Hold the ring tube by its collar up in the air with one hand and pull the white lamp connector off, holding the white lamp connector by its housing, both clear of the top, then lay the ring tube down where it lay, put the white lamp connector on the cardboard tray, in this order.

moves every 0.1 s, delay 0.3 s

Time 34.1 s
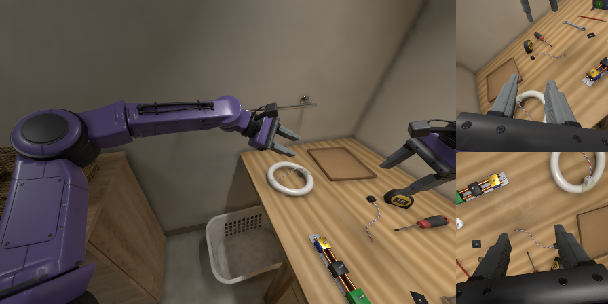C537 R608577324483597519503481598067e558516254 L552569347589545496466560428041e428539310 E517537

R488516531502526506500e505504507 L517519506514504507500
R488516531502526506500e505504507 L513518505512504506500
R488517531502526505495e503506508 L510514504509503505500
R488517531502526505500e504506508
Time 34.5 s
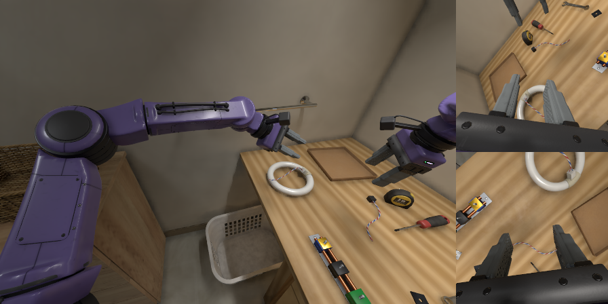C537 R604581334485596525531481593062e560517256 L558574350585552499458567439038e437538312 E517537

R488518530502526505500e502507510 L503505501
R489519529502526505500e504507510
R489520529502526505496e504508511 L500500500501500500500
R490521528502526505500e503510512
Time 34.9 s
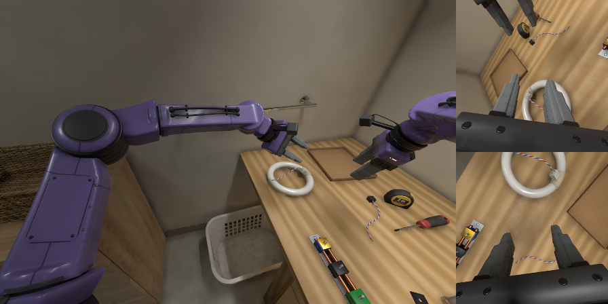C537 R601586343486594531557482580057e561519258 L561579351582557502452571448038e442538312 E517537

R491522527502526505500e502511513
R491523526502526505500e501512514
R491524526502526506500e501513514
R492525525502526506500e497515516
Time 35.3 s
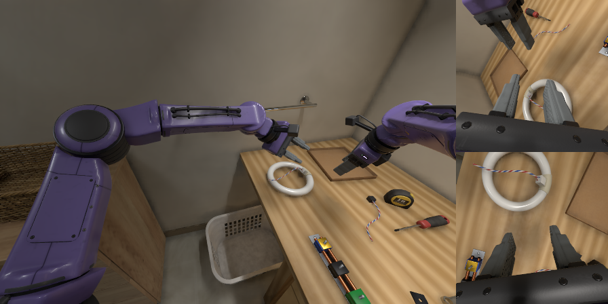C537 R597593352490593535577485561053e563521261 L562579352582558502451571449038e443538312 E517537

R493526524502526505500e493518518
R494528522502526505500
R495529520502526505500
R496530517502526505500
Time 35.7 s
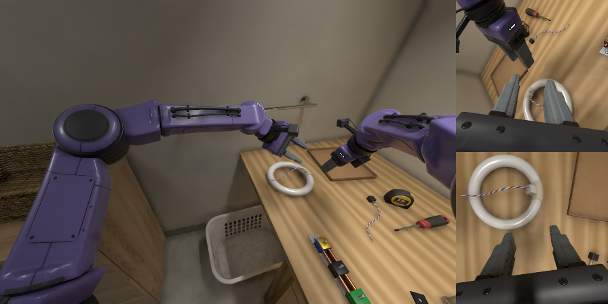C537 R595600360495592538592489537053e563525266 L562579352582558502451571449038e443538312 E517537

R498530515502525505500e495518515
R499526512501521504500
R499521509501517503500
R499513505501510502500
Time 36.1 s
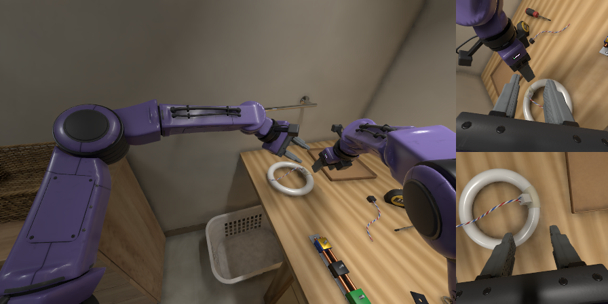C537 R593609366501592540599494511053e560531272 L562579352582558502451571449038e443538312 E517537

hold
R500502501
hold
hold
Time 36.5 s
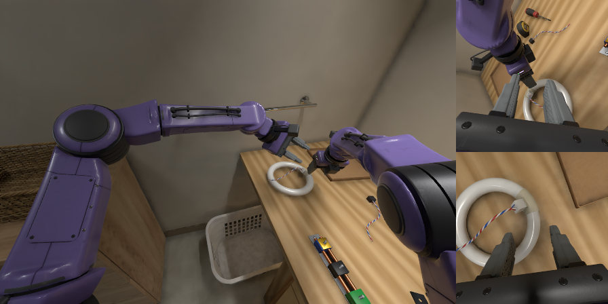C537 R593616370505591540600498490053e559536275 L562579352582558502451571449038e443538312 E517537

hold
R500505502
R501510504
R502518507
